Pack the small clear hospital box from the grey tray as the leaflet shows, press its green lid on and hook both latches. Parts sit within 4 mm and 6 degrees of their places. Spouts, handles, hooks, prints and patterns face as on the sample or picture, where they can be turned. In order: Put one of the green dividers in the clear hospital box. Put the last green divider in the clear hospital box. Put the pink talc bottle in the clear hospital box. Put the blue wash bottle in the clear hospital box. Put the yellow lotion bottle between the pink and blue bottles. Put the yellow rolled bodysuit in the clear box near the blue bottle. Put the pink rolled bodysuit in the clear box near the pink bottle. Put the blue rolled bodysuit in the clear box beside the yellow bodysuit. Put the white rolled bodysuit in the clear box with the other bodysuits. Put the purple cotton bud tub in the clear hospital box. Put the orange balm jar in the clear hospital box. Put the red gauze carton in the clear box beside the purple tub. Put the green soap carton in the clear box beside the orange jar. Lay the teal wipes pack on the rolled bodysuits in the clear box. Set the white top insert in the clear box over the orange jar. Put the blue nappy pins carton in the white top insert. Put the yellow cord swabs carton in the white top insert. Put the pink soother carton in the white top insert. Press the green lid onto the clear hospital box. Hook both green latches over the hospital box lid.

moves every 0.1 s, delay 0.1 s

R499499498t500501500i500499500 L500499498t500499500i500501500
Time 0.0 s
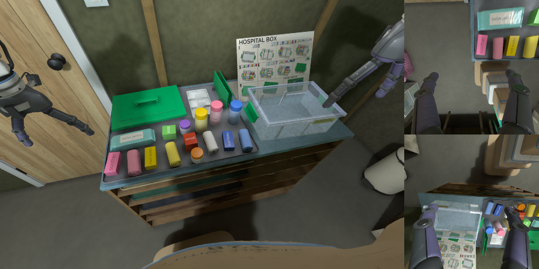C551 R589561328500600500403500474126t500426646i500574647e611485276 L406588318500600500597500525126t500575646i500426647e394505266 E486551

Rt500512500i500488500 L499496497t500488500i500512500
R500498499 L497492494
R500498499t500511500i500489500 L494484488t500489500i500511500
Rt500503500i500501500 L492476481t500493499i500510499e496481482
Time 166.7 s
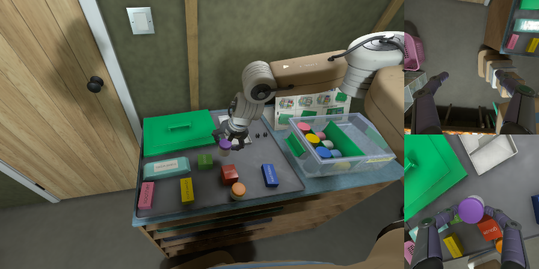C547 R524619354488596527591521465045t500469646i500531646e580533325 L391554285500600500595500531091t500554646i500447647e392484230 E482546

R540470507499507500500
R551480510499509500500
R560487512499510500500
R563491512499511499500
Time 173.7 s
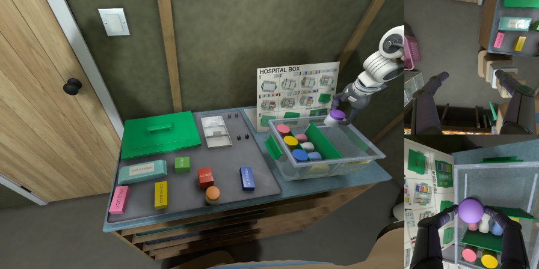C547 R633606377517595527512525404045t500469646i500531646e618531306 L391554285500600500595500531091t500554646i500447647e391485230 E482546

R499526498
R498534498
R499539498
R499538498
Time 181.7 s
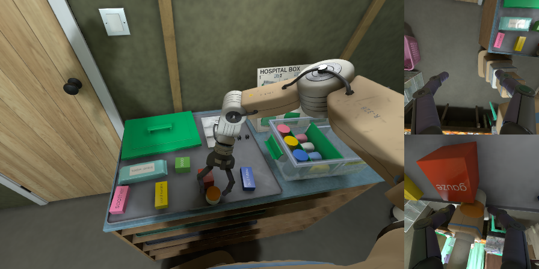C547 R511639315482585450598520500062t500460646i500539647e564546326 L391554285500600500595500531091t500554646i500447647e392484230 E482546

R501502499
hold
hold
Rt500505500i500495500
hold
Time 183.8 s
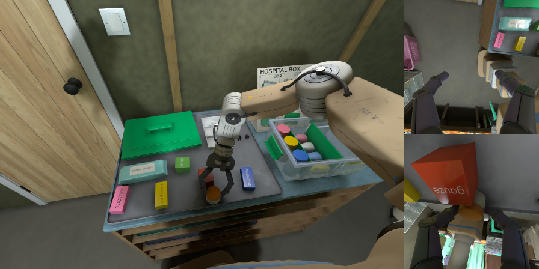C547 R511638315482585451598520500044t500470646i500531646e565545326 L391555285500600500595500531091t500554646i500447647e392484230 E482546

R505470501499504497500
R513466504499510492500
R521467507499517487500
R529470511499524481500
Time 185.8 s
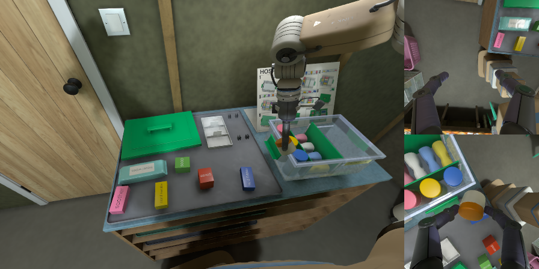C547 R569602341519595474460483410044t500470646i500531646e583511319 L391555285500600500595500531091t500554646i500447647e392484230 E482546

R502498499501502499500
hold
hold
hold
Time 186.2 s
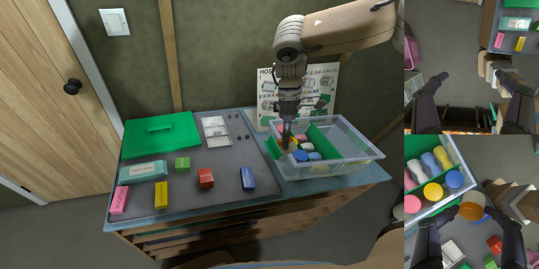C547 R569602341520595474457485411044t500470646i500531646e583511319 L391555285500600500595500531091t500554646i500447647e392485230 E482546

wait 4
B500497495
B499490481
B498482468
R504500499 B498480464
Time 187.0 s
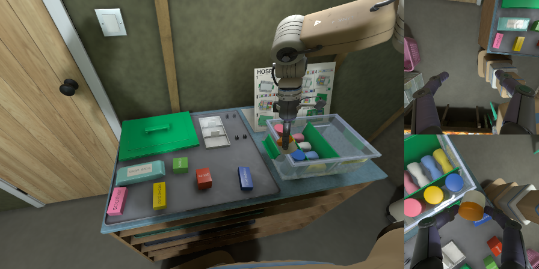C547 R570601341521594474457485411044t500470646i500531646e587511318 L392555285501600500595500531091t500554646i500447647e395485232 E482546

R503500499 B498484471
hold
hold
hold
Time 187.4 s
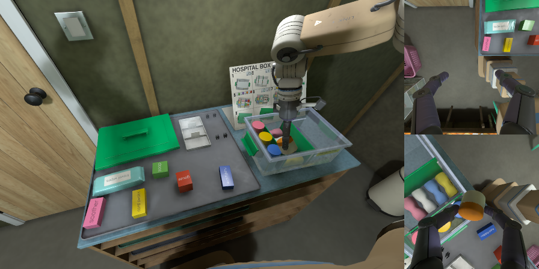C547 R568602341520595474457485411044t500470646i500531646e581511318 L391554285499600500595501531091t500554646i500447647e390485229 E482546

hold
hold
hold
hold
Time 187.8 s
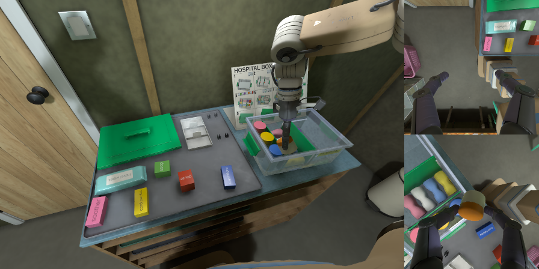C547 R569602341520595474457485411044t500470646i500531646e583511319 L391555285500600500595500531091t500554646i500447647e392485230 E482546

hold
R502498500501503499500
R507499502503507497500
R514500504505512494500
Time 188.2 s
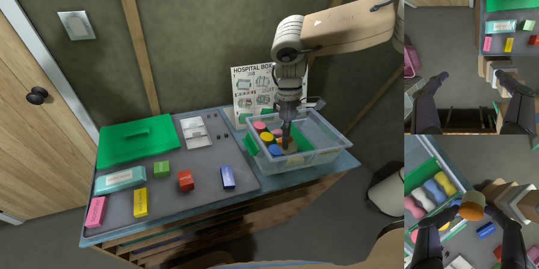C547 R570602342520595475455486412044t500470646i500531646e583511319 L391555285500600500595500531091t500554646i500447647e392485230 E482546

R520500507507518491500
R527501510510525489500
R533501512514530487500
R537502514516533486500
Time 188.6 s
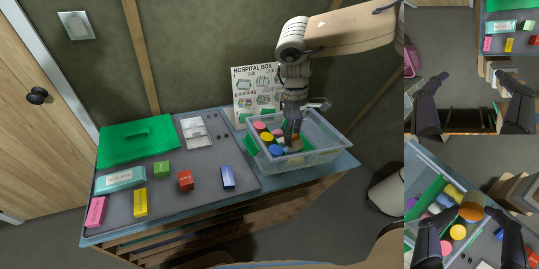C547 R580603346527594479428505431044t500470646i500531646e587513318 L391555285500600500595500531091t500554646i500447647e392485230 E482546

R537502515517534486500
R538502515519535487500
R538501515520534488500
R538501515520534489500
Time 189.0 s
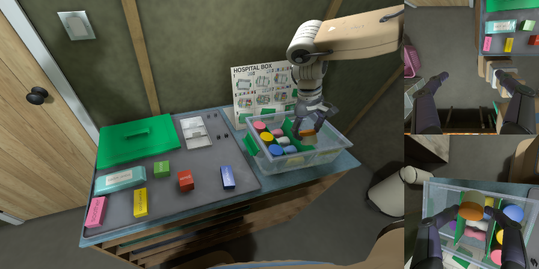C547 R597604353536592488408534481044t500470646i500531646e592517318 L391555285500600500595500531091t500554646i500447647e392485230 E482546

R538501515522534489500e505508501
R537501514523534490500e505508501
R534501514522531492500e505510501
R532501512521527493500e505509501
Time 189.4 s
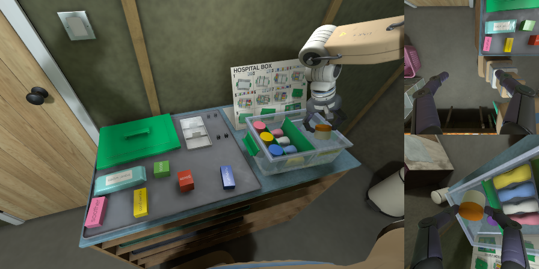C547 R613605361546589496419544540044t500470646i500531646e595521318 L391555285500600500595500531091t500554646i500447647e392485230 E482546

R527500510518523494500e504508500
R520500508515518496500
R515500506512513497500
R509499503508508498500
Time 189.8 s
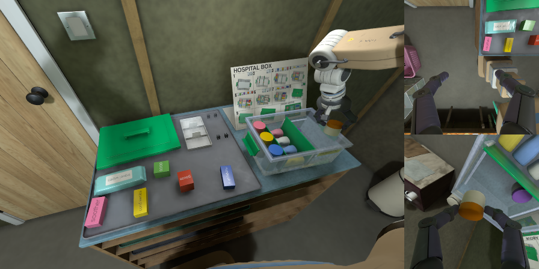C547 R624606365551586501439536571044t500470646i500531646e597523318 L391555285500600500595500531091t500554646i500447647e391485230 E482546

R506498501505506498500
R503498500503503499500
R501498499
hold
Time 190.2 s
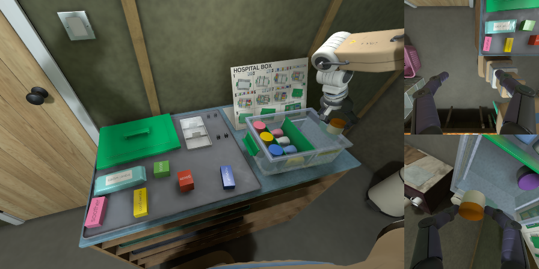C547 R627606367553584503447530579044t500470646i500531646e598524318 L391555285500600500595500531091t500554646i500447647e392485230 E482546

R500498498
hold
R499498498500501500500
hold
hold
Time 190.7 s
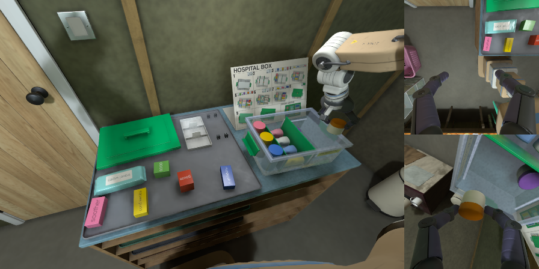C547 R627606367553585503447530579044t500470646i500531646e598524318 L391555285500600500595500531091t500554646i500447647e392485230 E482546

hold
hold
hold
R500497498
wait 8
R498502497501500500500
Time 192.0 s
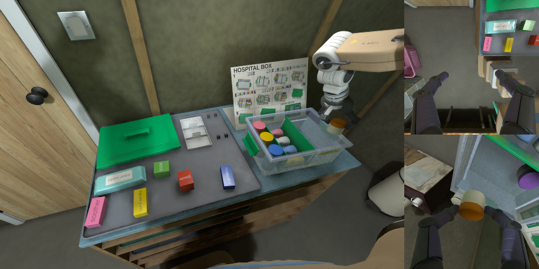C547 R627606367553585503448530580044t500470646i500531646e598524318 L391555285500600500595500531091t500554646i500447647e392485230 E482546

R496507496502500500500
R497517497
R499525498e498521505
R499534499e499531505
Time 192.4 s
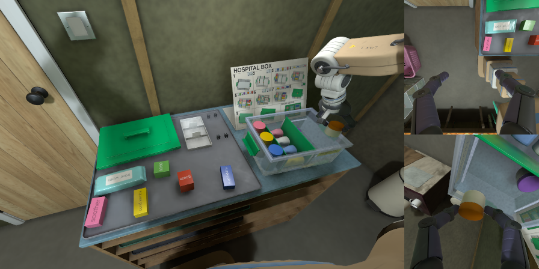C547 R627611367553584504448529580044t500470646i500531646e599527318 L391555285500600500595500531091t500554646i500447647e392485230 E482546

R500540498e496533506
R501538498e493530504
R499533499e492528503
R499525499e493524502
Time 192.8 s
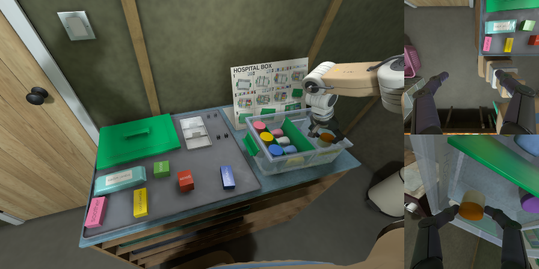C547 R627630366553584504448529580044t500470646i500531646e597543320 L391555285500600500595500531091t500554646i500447647e391485230 E482546

R499519498
R499513498
R499508499
R499503499
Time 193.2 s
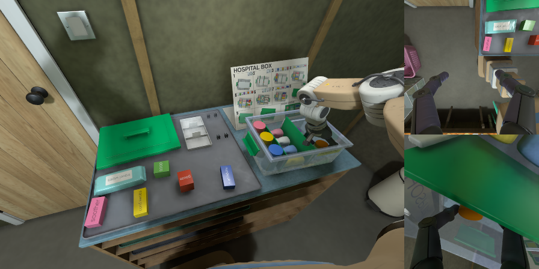C547 R627638367553584504448529580044t500470646i500531646e595548320 L391554285500600500595500531091t500554646i500447647e392485230 E482546

R499501498
Re499506500
hold
hold
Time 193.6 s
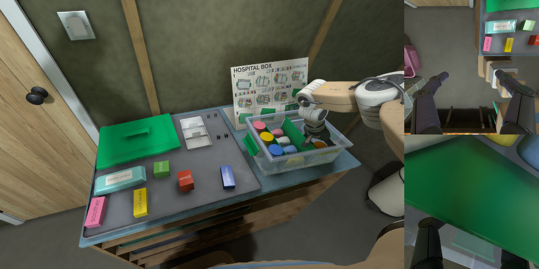C547 R627639367553585504447529580044t500470646i500531646e595549320 L391554285500600500595500531091t500554646i500447647e392484230 E482546

R500498498
Rt500507498i500489498
Rt500502500i500496500
Rt500499500i500501500
Rt500497500i500503500
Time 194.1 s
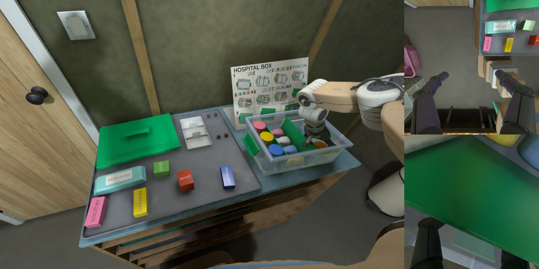C547 R627639367553585504448529580046t500469646i500532647e596550320 L391554285500600500595500531091t500554646i500447647e392484230 E482546

Rt500496500i500503500
hold
hold
hold
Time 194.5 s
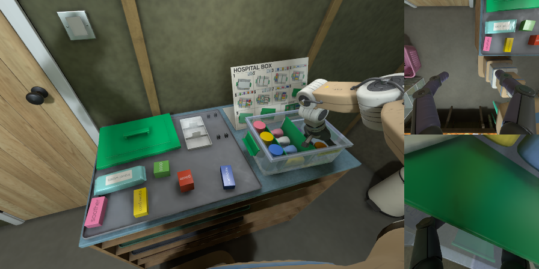C547 R627639367553585504448529580052t500465646i500534647e596549320 L391554285500600500595500531091t500554646i500447647e392484230 E482546

hold
hold
R500493498
R500485498
R500474498
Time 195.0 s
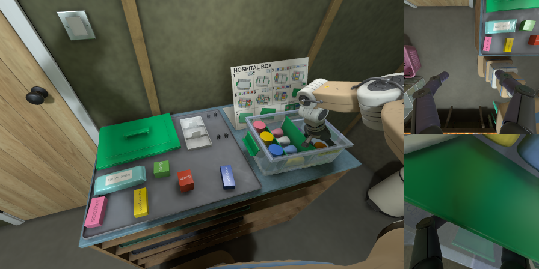C547 R627638367553584504447529580053t500465646i500534647e597548319 L391554285500600500595500531091t500554646i500447647e392484230 E482546

R499465498
R499457498
R498454498
R492458496500501501500e499472499
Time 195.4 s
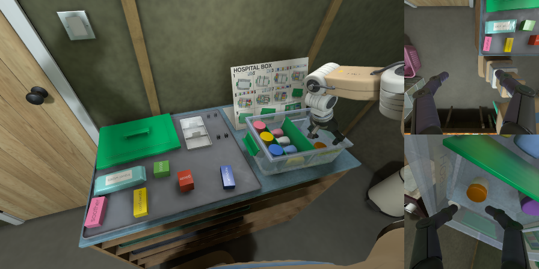C547 R627622367553585505447528580053t500465646i500534647e602538318 L391554285500600500595500531091t500554646i500447647e392484230 E482546

R484464494499501502500t500494500i500506500e492467501
R471472491498503505500t500491500i500509500e486470503
R459482487498504507500e484475503
R449491484498505509500e483482504
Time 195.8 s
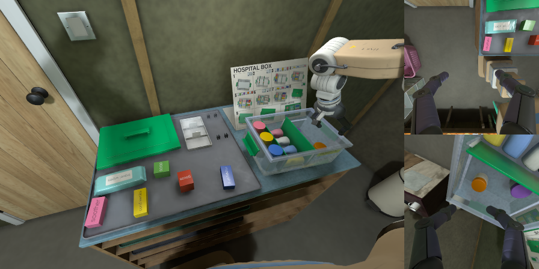C547 R617609364548588503448526581064t500459646i500540647e599525317 L391555285500600500595500531091t500554646i500447647e391485230 E482546

R442497483497506511500e481487505
R440500483497507512500e480491506
R437501482497506512500e479492506
R439502482496506512500e479492505
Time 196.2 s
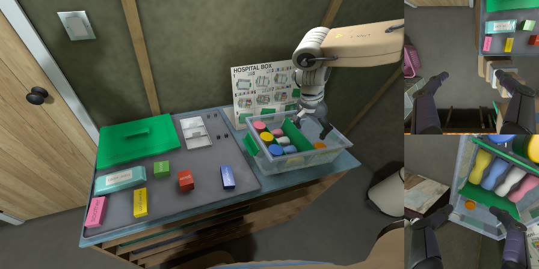C547 R592608357534594496451521585070t500456646i500543647e592519319 L391555285500600500595500531091t500554646i500447647e392485230 E482546

R439502482496506512500e479496506
R438502482496506512500e482501506
R439503482496506512500e483505506
R439503482496506512500e484507506
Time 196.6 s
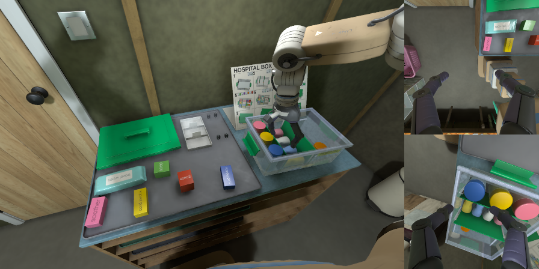C547 R569609350520597490455519587070t500456646i500543647e586518320 L391555285500600500595500531091t500554646i500447647e392485230 E482546

R439502483496507512500e484508506
R437502482496507512500e481511507
R438503482495506512500e482511506
R438502482495506512500
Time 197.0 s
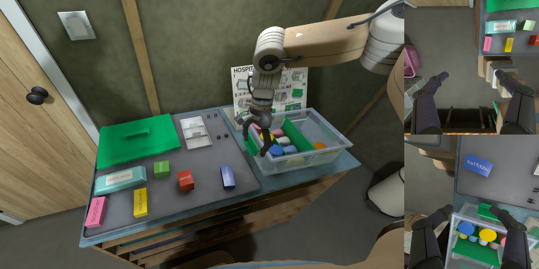C547 R542610343503598483461517591070t500456646i500543647e579521323 L391555285500600500595500531091t500554646i500447647e392485230 E482546

R438502482495506512500
R439502482495506512500
R440503483495506512500
R443504484495506511500
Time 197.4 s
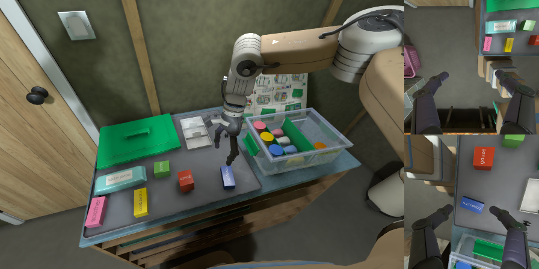C547 R512612334484596475467518593070t500456646i500543647e568528325 L391555285500600500595500531091t500554646i500447647e392485230 E482546

R446507484496506511500
R455514487497505509500
R469520491497504507500
R482525494
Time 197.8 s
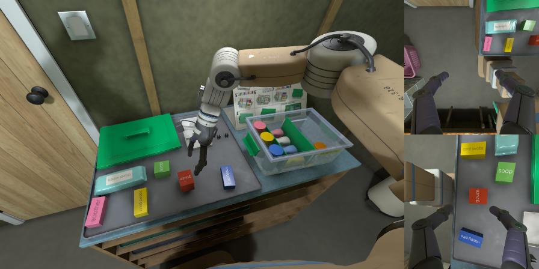C547 R492615329471591472471520594070t500456646i500543647e561535326 L391555285500600500595500531091t500554646i500447647e392485230 E482546

R492525497
R498519498
R501512499
R501507499500500501500
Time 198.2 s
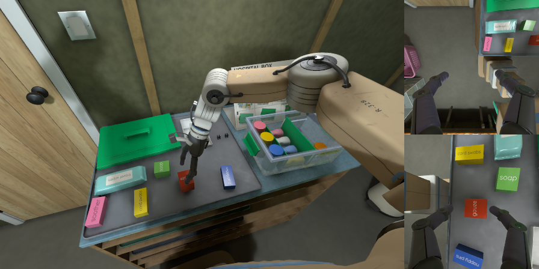C547 R486625327468590471472521594070t500456646i500543647e557543325 L391555285500600500595500531091t500554646i500447647e392485230 E482546

R501502500
R501500499
hold
hold
